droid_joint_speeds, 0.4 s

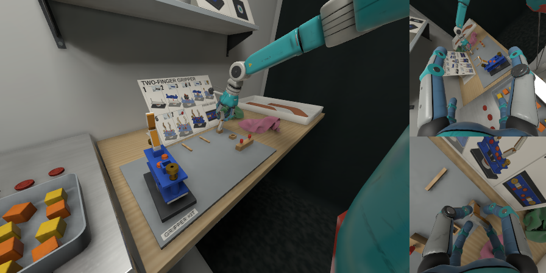R joints 62 74 -85 68 -80 43 -85, 557 -546 961, 37 1 -93, 0 -100 -2, 30, tips 0 -21 124, 22 0 123, 0 22 123, -22 0 123. L joints 51 42 -16 111 -75 77 -114, 419 93 1265, 1 -89 -46, -100 -1 0, 126, tips 0 73 123, 73 0 123, 0 -73 123, -73 0 123. Torso joints 562. Base. Head -42 28. Camera 144 -61 1184, 66 -59 -47, -67 -74 0

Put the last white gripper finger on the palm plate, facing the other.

[0.00, 0.00, 0.00, 0.00, 0.00, 0.00, 0.00, 0.99, 0.000, 0.015, 0.000, -0.012, 0.000, 0.000, 0.000, -0.014, 0.000, 0.012, 0.000, 0.000, 0.00, 0.00, 0.00, 0.00, 0.00, 0.00, 0.00, 0.00, 0.000, 0.000, 0.000, 0.000, 0.000, 0.000, 0.000, 0.000, 0.000, 0.000, 0.000, 0.000, 0.000, 0.000, 0.000, 0.000, 0.00, 0.00]
